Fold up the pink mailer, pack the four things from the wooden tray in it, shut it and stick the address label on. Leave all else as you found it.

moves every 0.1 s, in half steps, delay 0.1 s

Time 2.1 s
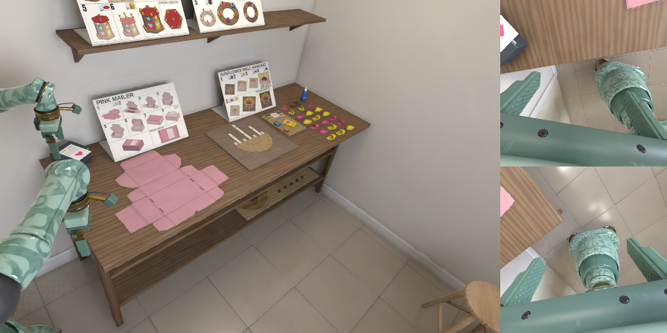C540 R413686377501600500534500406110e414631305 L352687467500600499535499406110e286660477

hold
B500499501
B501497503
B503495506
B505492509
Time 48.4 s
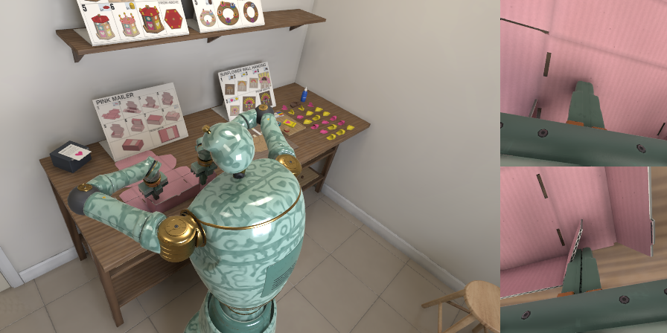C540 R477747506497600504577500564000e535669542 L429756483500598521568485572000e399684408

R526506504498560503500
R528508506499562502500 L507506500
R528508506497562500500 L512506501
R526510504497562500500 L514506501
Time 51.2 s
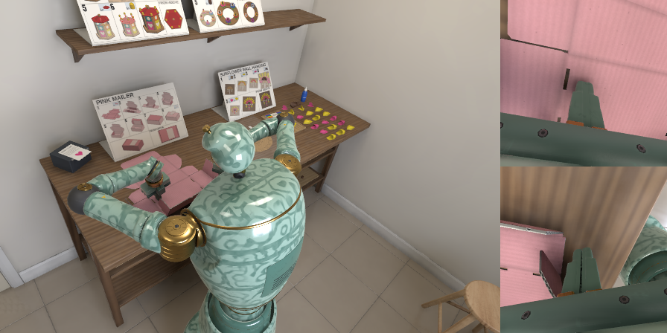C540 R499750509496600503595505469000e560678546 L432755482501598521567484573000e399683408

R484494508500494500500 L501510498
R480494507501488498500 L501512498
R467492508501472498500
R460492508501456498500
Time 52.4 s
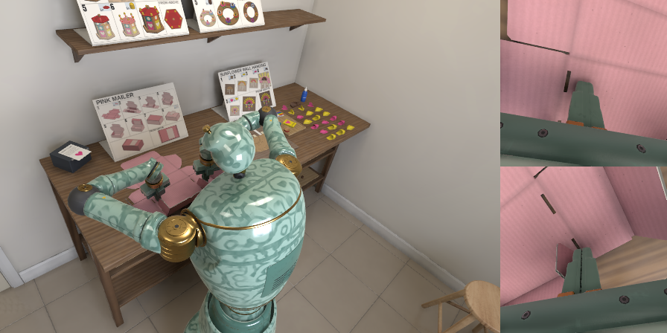C540 R478747507496600504585501553000e539672544 L432756482500598521567484573000e399684408

R479506467501448498500
R486506465503448500500
R494506464503446500500
R502508467501448498500
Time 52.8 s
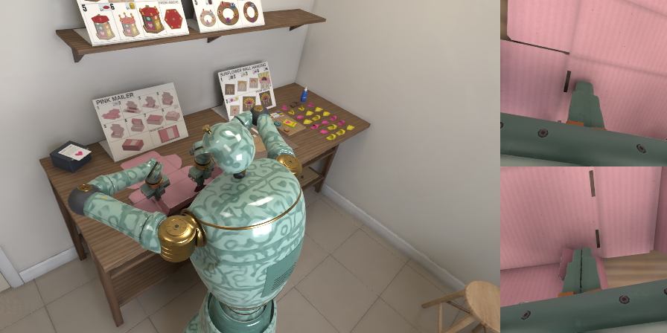C540 R474749500496600504557499582000e530670541 L432756482500598521567484573000e399684408

R504508474501458498500
R504506481501468498500
R503502490500482500500
hold
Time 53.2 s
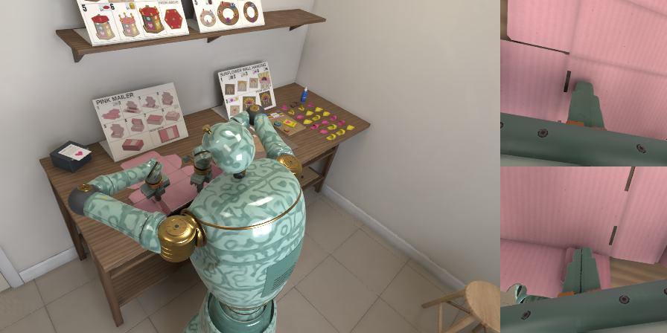C540 R474750495496600504530497595000e526669539 L432756482500598521567484573000e399684408

hold
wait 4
R500500500498504499500
R497498510498520499500
R495494521499538502500
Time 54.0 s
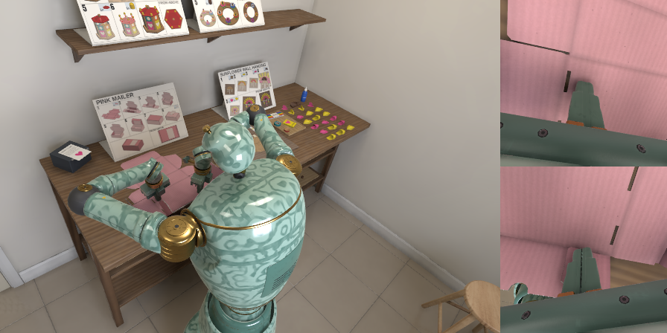C540 R475750495496600504531498595000e526669539 L432756482500598521567484573000e399684408

R497492528499548502500
R501490533499548502500
R516490546499538502500 L501510498
R532488561499522502500 L498504499
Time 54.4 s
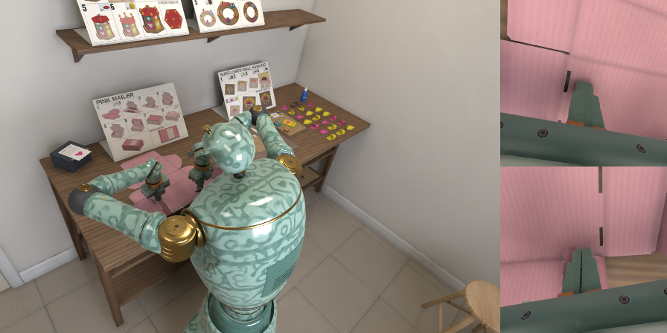C540 R474748500496600504559499581000e530670541 L432756482500598521567484573000e399684408

R541488562497510500500 L490484503496500499500
R532488558 L478462506492500501514
R494494560497500498500 L466460505488500499506
R456500564494500498511 L456474503485500497510
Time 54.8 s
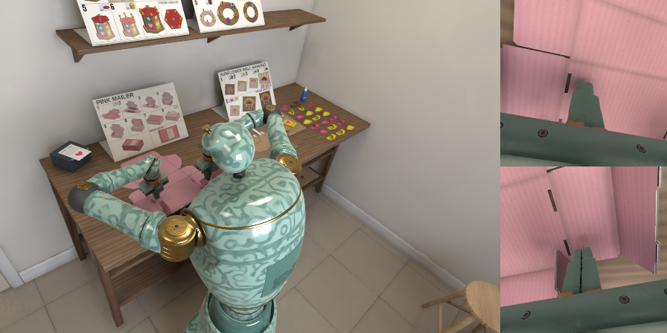C540 R481746514496600502567501574000e545670544 L429752483500598518567486573009e399681408

R436502567493500500500 L452482502486502495500
R436502564494498501514 L452486502488502496518
R441502554497498500500 L454490499490500497500
R444504543500500500531 L455496494493500500524
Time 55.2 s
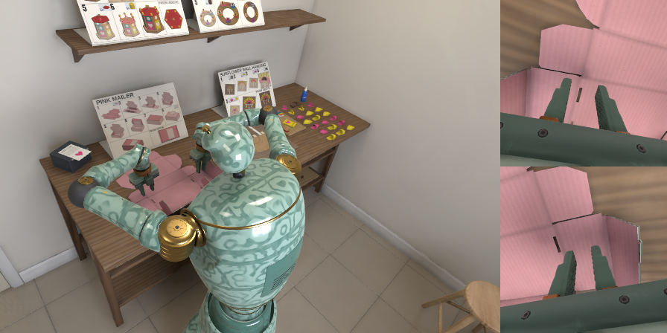C540 R470746528497600497567504574022e539671544 L419748483504600508567492574036e400677410

R449504532 L458502494496500502500
R460502525502500501534 L462504495496500502525
R478502513 L480502497
R492500504 L493500500
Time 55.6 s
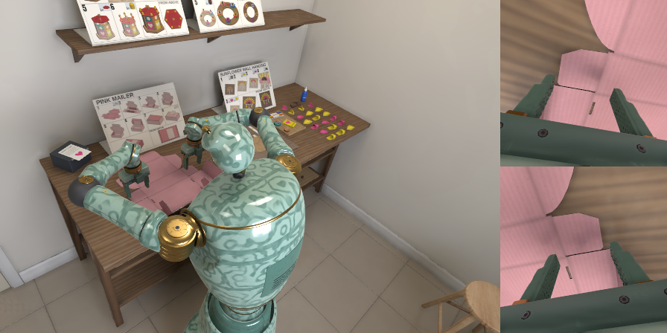C540 R459747536497600496567505574083e530673541 L410748482504600503567495574085e400677410

hold
hold
hold
R497514498 L502514501
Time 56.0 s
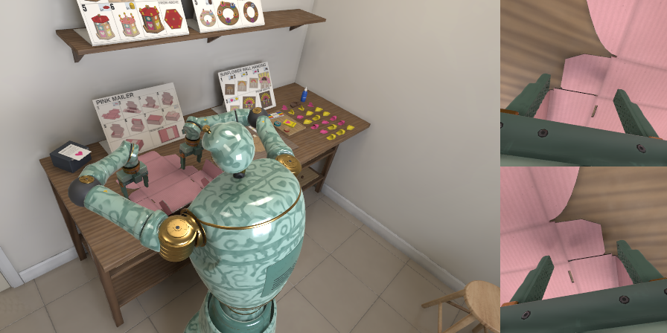C540 R458747536497600497567505574085e529673541 L409748482504600503567495574085e400677410

R495530496 L503528502
R494538495 L505536504
R495532496 L505534504
R498526496 L504526501
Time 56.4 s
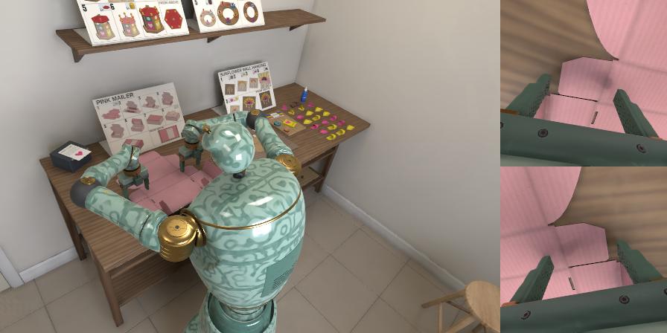C540 R457752536497600497567504574085e528676541 L409753483504600503567495574085e400680411

R498518496 L503518502
R498508496
hold
hold
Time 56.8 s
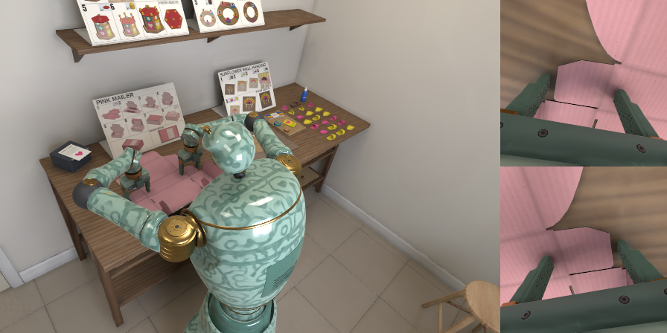C540 R456756535497600497567504574086e526678540 L410756483503600503567496574086e401682412

R498502496 L503504502
R496500495 L505502504
R494500491 L508502506
R494500491 L509502509
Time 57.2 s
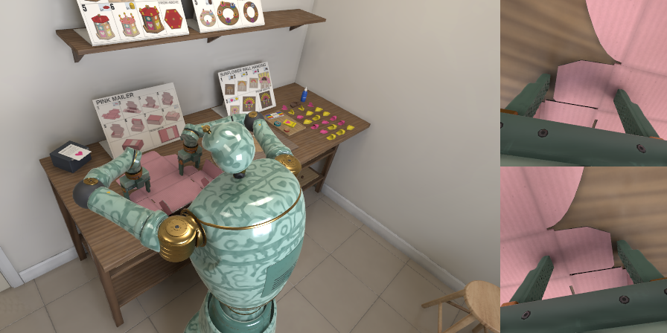C540 R456756535497600498567504574086e526678540 L410757483503600502567497574086e401681413

R494500491 L510502510
R493500492 L510500510
R495498494 L508498506
R496492495 L508494506
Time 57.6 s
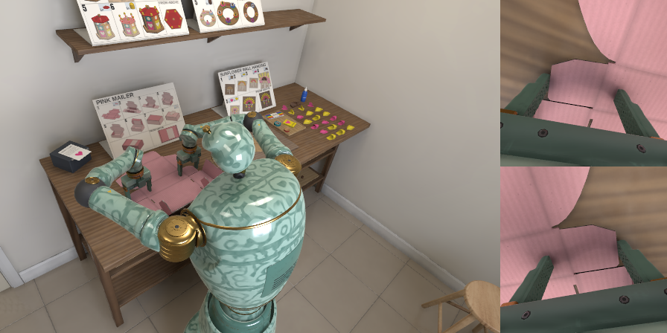C540 R455756534497600498567504574087e525678540 L411757485503600502567497574087e402682414

R495480494 L508482506
R493470490 L510470507504500498500
R489462485495500504500 L515462513505500496500
R484458478494500505500 L519458519506500495500
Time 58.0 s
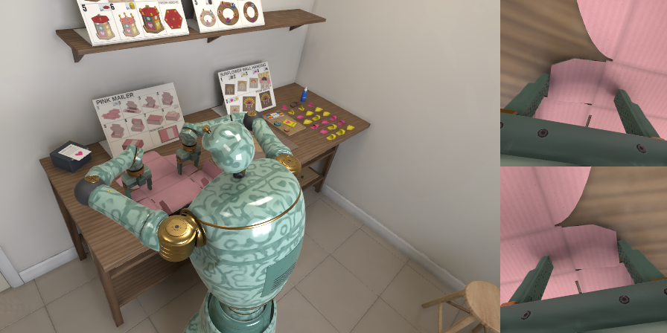C540 R455753534498600498567503574088e525676540 L411754485503600502567496574087e402680414

R477462474494498505500 L525460523506502495500
R475468470494498505500 L529466528508502493500
R472474467492498507500 L531474532508500493500
R470482466489498509491 L532482534509500491491
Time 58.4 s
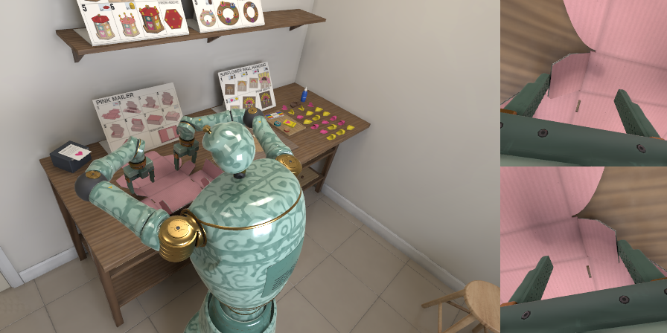C540 R452744530496600496567506574087e524672538 L415744489504600505567494574088e403676415

R475492470485500514500 L529492531515502486500
R477508474480500517461 L524508525519500481464
R476530472473500520500 L524530525525500476500
R477550471470500525488 L523534529529500474488
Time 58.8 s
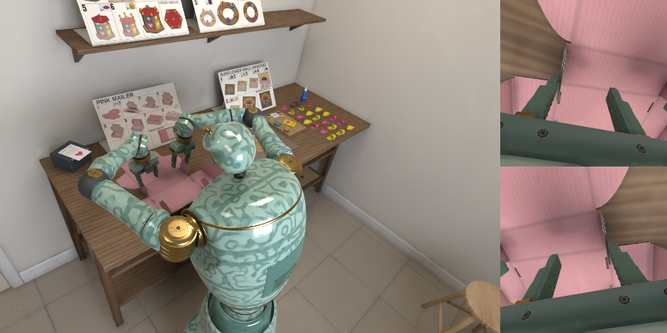C540 R446739524488599488566517573048e523673538 L420742494511599512566483573049e403677416

R486564482468500526500 L520544524530500472500
R488550489470500528494 L513544517529500474493
R495528494481502519500 L505528504519500484500
R500510497
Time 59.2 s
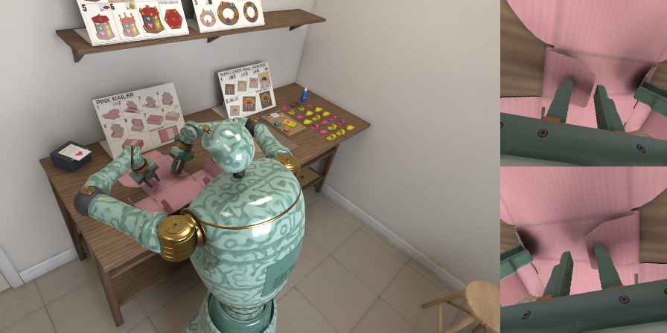C540 R442750520471590468560543567030e529687541 L424751500530590532560457567030e400691410

hold
hold
hold
hold
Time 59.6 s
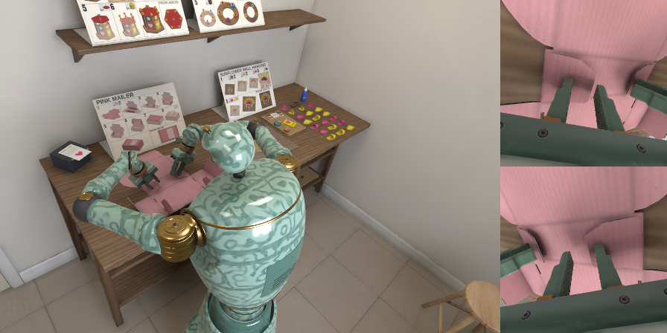C540 R442751519468588465559547565030e530689542 L424752499532588535559453565030e400693408

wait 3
R503496500501500498500 L500496497499500502500
R508478506511500491500 L494478491490500510500
R515458516521500481500 L486460482479500519500
R530456530528498476500 L474458468472500524500
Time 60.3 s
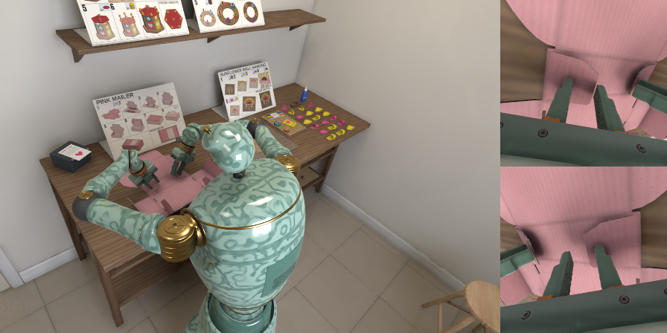C540 R443749520471590468561543567030e530687542 L424750499529590532561457567030e400691409

R539466541529498474500 L465466457471500526500
R539466541525500476500 L462464457475500524500
R535458533521500481505 L469458460481500519506
R545454523515500489500e524450500 L481454451489500515500
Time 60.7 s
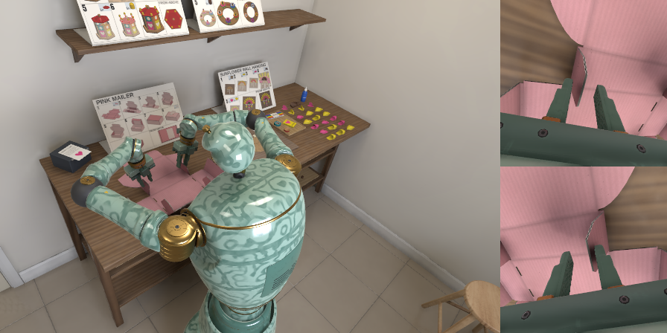C540 R450741528487598487566519573030e528674540 L417742491512598514566481573030e401678411

R562456513510502500520e561458512 L493456438499500512516
R582468510511502505500 L499468420505498511500
R592480510511500508518 L500480408506498512518
R589488510510500507500 L499488410506498512500
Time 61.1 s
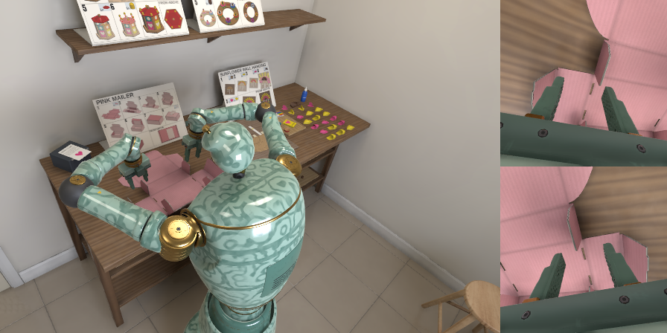C540 R462733532489599497567510574052e539666542 L414734478503599512567490574052e398670400

R579490508508502506515 L499492423506500509515
R546494504505502504500 L500496453
R517498500502500501500 L500498483
hold
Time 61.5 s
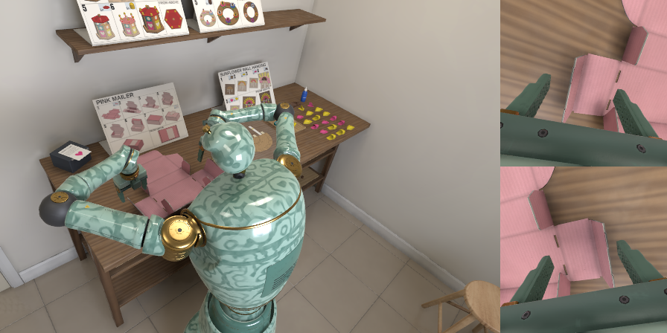C540 R478731534483599503567509574085e557665544 L414732462496599516567491574085e396669384

hold
hold
hold
hold
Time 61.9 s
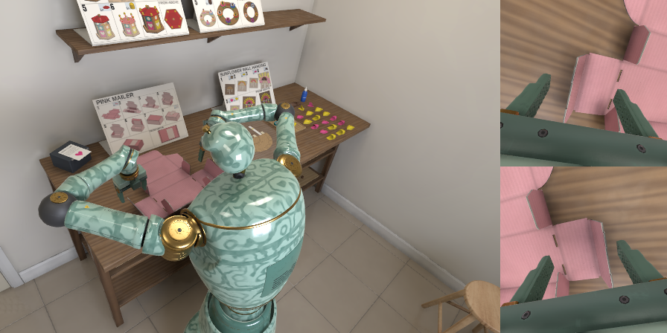C540 R478731534484599503567509574085e557665544 L414732462496599516567491574085e396668384

R502500501
hold
hold
hold
R508530503 L508530506
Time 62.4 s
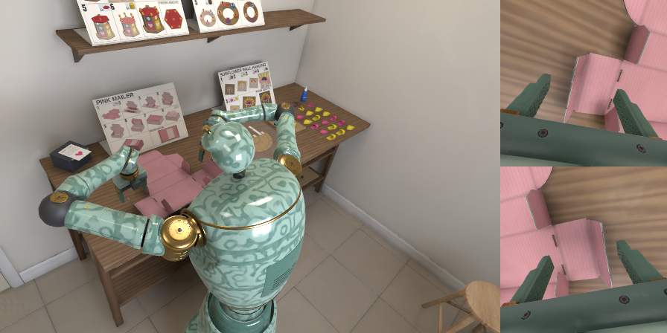C540 R478731534484599503567509574085e557665544 L414732462496599516567491574085e396668384

R513560509500500500503 L513560512502500501503
R508572506 L512572514
R498566496500502500491 L510566510500500500494
R491556486 L513558509
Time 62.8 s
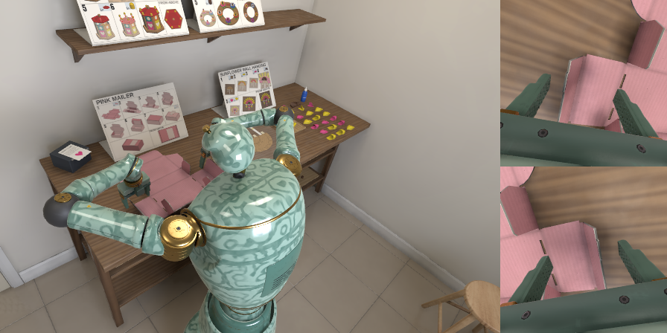C540 R480743535484599503567509574088e558670545 L416744465496599516567491574085e395674388

R487544483502500501495 L513546512500500500490
R487536483503500500500 L514536515499500502500
R488528486 L515528513
R491520489501500498500 L510518510499500502500
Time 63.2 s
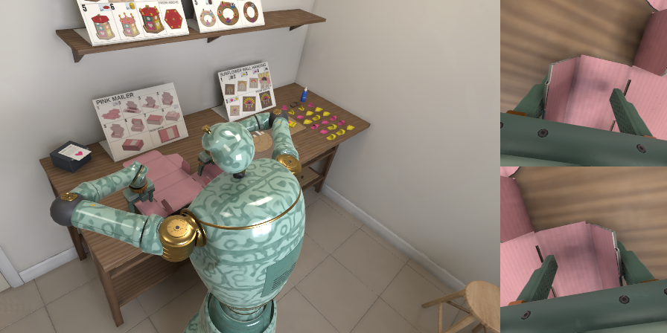C540 R477753532485599504567508574074e552675546 L418754467495599515567492574075e395679393

R494512491 L507512508
R493506490 L509508509
R491504489 L510504510
R489496487 L513498512
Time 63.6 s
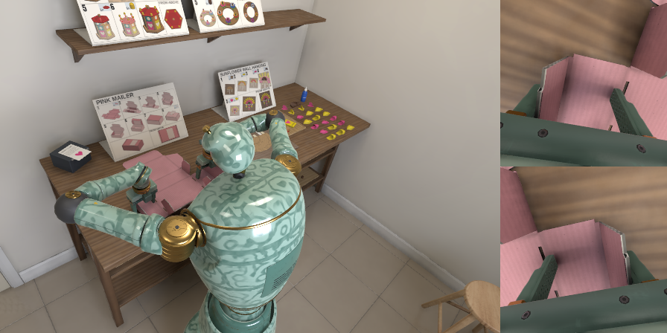C540 R475755530485599504567507574074e549677546 L420756469494599514567493574076e396681397

R489488487499498502500 L515490513504500498500
R491472491496500505500 L510474510505500496500
R493458490495500506500 L509458509506500495500
R489454485492498507500 L513454512508500493500
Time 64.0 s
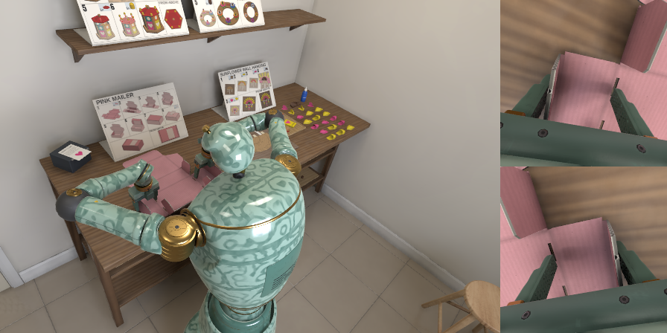C540 R473752528484599503568509573076e548676546 L422753471496599515567491574077e396680398

R486458482492498507500 L515456516509502494500
R483460480491500509500 L519458519510502493500
R481466479492500507500 L520464520
R491486491 L509486509
